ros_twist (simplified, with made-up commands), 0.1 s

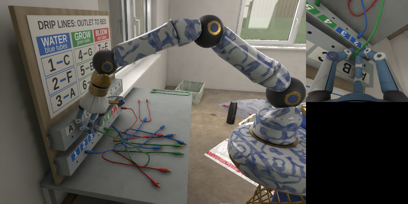R 725 -88 170, 33 -13 -94, 23 97 -6, 7, tips 0 -15 147, 9 7 144, -2 7 142. Base. Camera 609 530 529, -16 -90 -40, -98 18 0

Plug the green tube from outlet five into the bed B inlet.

twist: {linear: {x: 0.012, y: -0.005, z: -0.001}, angular: {x: -0.08, y: -0.32, z: -0.01}}
gripper: {position: 0.012}
thumb: {thumb_x: 0.000, thumb_y: 0.000, thumb_z: 0.000}
index: {index_x: 0.000, index_y: 0.000, index_z: 0.000}
middle: {middle_x: 0.000, middle_y: 0.000, middle_z: 0.000}
cmd_vel: {linear: {x: -0.003, y: 0.000}, angular: {z: 0.00}}
